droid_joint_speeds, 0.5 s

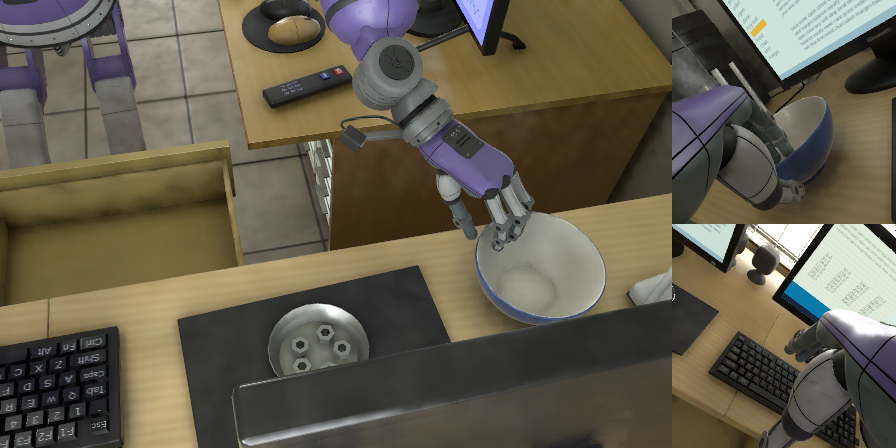R joints 146 11 -81 81 -103 94 -111, 559 50 410, 0 0 -100, 100 0 0, 96, tips 15 -12 123, 21 106 124, 4 106 125, -13 107 122. L joints -23 124 21 75 38 -30 100, 655 569 210, 35 26 -90, -73 -52 -44, 26, tips 15 -26 125, 21 -67 125, 4 -68 125, -13 -68 122. Torso joints 367. Camera 1075 265 853, -58 16 -80, 23 97 4

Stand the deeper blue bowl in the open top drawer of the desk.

[0.00, 0.00, 0.00, 0.00, 0.00, 0.00, 0.00, 0.00, 0.000, 0.000, 0.000, 0.000, 0.000, 0.000, 0.000, 0.000, 0.000, 0.000, 0.000, 0.000, -0.01, 0.00, 0.01, 0.00, -0.02, 0.00, 0.02, 0.84, 0.000, -0.012, -0.002, 0.000, 0.010, 0.000, 0.000, 0.008, 0.000, 0.000, 0.011, 0.000, 0.000]
